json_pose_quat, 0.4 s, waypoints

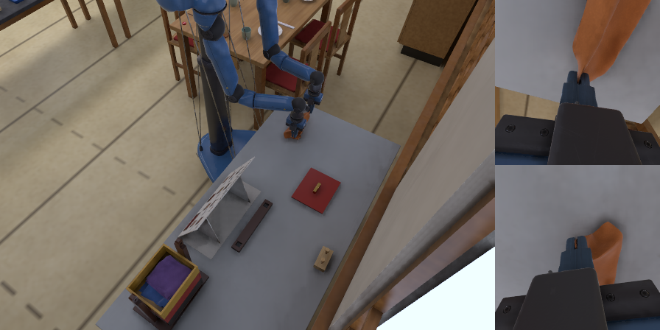R 469 -74 71, 1 3 -100, -100 -7 -1, 2. L 455 131 72, 2 -4 -100, -99 -16 -1, 4. Base. Camera 957 -1233 1531, -33 48 -82, 83 56 0
{"right": {"position": [0.469, -0.074, 0.071], "rotation": [0.015, -0.732, 0.681, 0.005], "gripper": 0.002}, "left": {"position": [0.455, 0.131, 0.072], "rotation": [0.009, 0.760, -0.649, 0.018], "gripper": 0.004}, "base": [0.000, 0.000, 0.000]}

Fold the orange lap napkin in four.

{"right": {"position": [0.483, -0.072, 0.099], "rotation": [0.029, -0.723, 0.691, 0.007], "gripper": 0.000}, "left": {"position": [0.472, 0.134, 0.100], "rotation": [0.009, 0.744, -0.668, 0.031], "gripper": 0.006}}
